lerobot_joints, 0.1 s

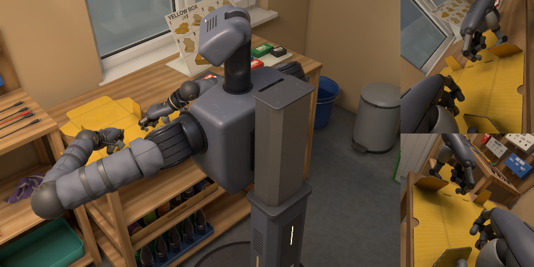R joints 55 32 -73 112 42 -49 25, 488 39 49, 14 21 -97, 56 79 25, 27, tips 19 18 106, 16 76 107, 6 44 75, -10 40 66, -22 39 60. L joints 52 69 -71 115 83 -30 -15, 489 191 51, 15 -21 -97, -58 78 -26, 28, tips 18 -17 107, 16 -77 108, 6 -44 74, -10 -40 66, -22 -39 60. Torso joints 599. Base. Camera -693 670 1064, 64 -46 -62, -62 -78 -6
{"right_j1.pos": 54.6, "right_j2.pos": 32.1, "right_j3.pos": -73.1, "right_j4.pos": 112.2, "right_j5.pos": 42.1, "right_j6.pos": -49.3, "right_j7.pos": 24.9, "right_grip.pos": 28, "right_thumb_x.pos": 18.6, "right_thumb_y.pos": 17.6, "right_thumb_z.pos": 106.3, "right_index_x.pos": 16.4, "right_index_y.pos": 76.0, "right_index_z.pos": 107.3, "right_middle_x.pos": 6.1, "right_middle_y.pos": 43.6, "right_middle_z.pos": 74.5, "right_ring_x.pos": -9.7, "right_ring_y.pos": 40.4, "right_ring_z.pos": 66.3, "right_little_x.pos": -21.5, "right_little_y.pos": 39.4, "right_little_z.pos": 60.0, "left_j1.pos": 52.5, "left_j2.pos": 68.9, "left_j3.pos": -70.5, "left_j4.pos": 115.5, "left_j5.pos": 83.3, "left_j6.pos": -30.2, "left_j7.pos": -15.2, "left_grip.pos": 30, "left_thumb_x.pos": 18.4, "left_thumb_y.pos": -16.9, "left_thumb_z.pos": 106.5, "left_index_x.pos": 16.0, "left_index_y.pos": -76.9, "left_index_z.pos": 107.8, "left_middle_x.pos": 6.2, "left_middle_y.pos": -43.7, "left_middle_z.pos": 74.1, "left_ring_x.pos": -9.7, "left_ring_y.pos": -40.4, "left_ring_z.pos": 66.1, "left_little_x.pos": -21.6, "left_little_y.pos": -38.9, "left_little_z.pos": 59.5, "t1.pos": 599.4, "forward.pos": 0.0, "left.pos": 0.0, "turn_left.pos": 0.0}

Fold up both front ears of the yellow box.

{"right_j1.pos": 48.5, "right_j2.pos": 29.3, "right_j3.pos": -71.7, "right_j4.pos": 111.4, "right_j5.pos": 30.2, "right_j6.pos": -47.2, "right_j7.pos": 30.8, "right_grip.pos": 30, "right_thumb_x.pos": 16.6, "right_thumb_y.pos": 14.6, "right_thumb_z.pos": 106.3, "right_index_x.pos": 16.5, "right_index_y.pos": 76.1, "right_index_z.pos": 107.2, "right_middle_x.pos": 6.1, "right_middle_y.pos": 43.5, "right_middle_z.pos": 75.2, "right_ring_x.pos": -9.8, "right_ring_y.pos": 40.5, "right_ring_z.pos": 66.6, "right_little_x.pos": -20.5, "right_little_y.pos": 39.3, "right_little_z.pos": 59.5, "left_j1.pos": 48.0, "left_j2.pos": 66.9, "left_j3.pos": -70.6, "left_j4.pos": 116.6, "left_j5.pos": 69.0, "left_j6.pos": -23.5, "left_j7.pos": -3.0, "left_grip.pos": 31, "left_thumb_x.pos": 17.0, "left_thumb_y.pos": -14.7, "left_thumb_z.pos": 106.9, "left_index_x.pos": 15.8, "left_index_y.pos": -76.1, "left_index_z.pos": 108.2, "left_middle_x.pos": 6.2, "left_middle_y.pos": -43.7, "left_middle_z.pos": 74.0, "left_ring_x.pos": -9.7, "left_ring_y.pos": -39.9, "left_ring_z.pos": 65.4, "left_little_x.pos": -21.4, "left_little_y.pos": -38.9, "left_little_z.pos": 59.6, "t1.pos": 600.1, "forward.pos": -0.1, "left.pos": 0.0, "turn_left.pos": 0.0}
